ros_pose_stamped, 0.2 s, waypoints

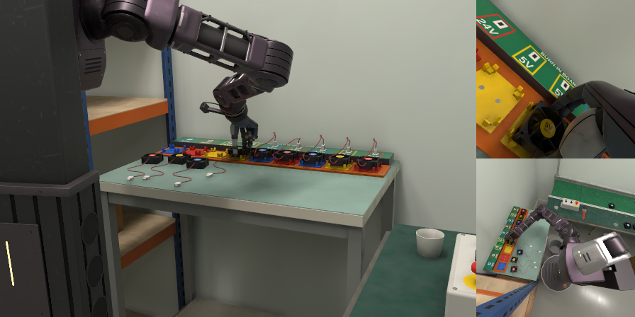R 521 -273 32, -1 0 -100, 98 -22 0, 63, tips 13 2 104, 20 77 105, 5 77 105, -8 35 54, -18 33 50. Base. Camera -884 -584 379, 94 22 -25, 22 -98 -3
pose: {position: {x: 0.5206, y: -0.2728, z: 0.0319}, orientation: {x: -0.781, y: -0.625, z: 0.004, w: 0.000}}
gripper: {position: 0.0629}
thumb: {thumb_x: 0.0128, thumb_y: 0.0016, thumb_z: 0.1043}
index: {index_x: 0.0201, index_y: 0.0770, index_z: 0.1055}
middle: {middle_x: 0.0053, middle_y: 0.0772, middle_z: 0.1054}
ring: {ring_x: -0.0084, ring_y: 0.0346, ring_z: 0.0543}
little: {little_x: -0.0177, little_y: 0.0326, little_z: 0.0498}
base: {forward: 0.0000, left: 0.0000, turn_left: 0.000}

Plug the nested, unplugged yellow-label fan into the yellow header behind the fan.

pose: {position: {x: 0.5209, y: -0.2727, z: 0.0403}, orientation: {x: -0.784, y: -0.621, z: 0.004, w: 0.000}}
gripper: {position: 0.0622}
thumb: {thumb_x: 0.0128, thumb_y: 0.0021, thumb_z: 0.1046}
index: {index_x: 0.0202, index_y: 0.0773, index_z: 0.1054}
middle: {middle_x: 0.0052, middle_y: 0.0772, middle_z: 0.1053}
ring: {ring_x: -0.0084, ring_y: 0.0336, ring_z: 0.0555}
little: {little_x: -0.0170, little_y: 0.0326, little_z: 0.0493}
